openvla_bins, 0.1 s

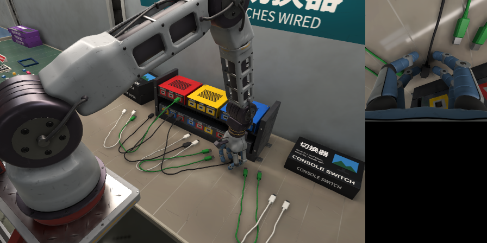R 192 161 910, -2 80 60, -47 -53 70, 27, tips 19 -22 147, 18 21 146, -18 21 146, -18 -21 146. Base. Camera 1481, 2 -80 -59

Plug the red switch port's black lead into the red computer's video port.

128 128 128 128 128 128 39 128 129 128 128 127 128 128 127 128 128 129 128 128 128 128
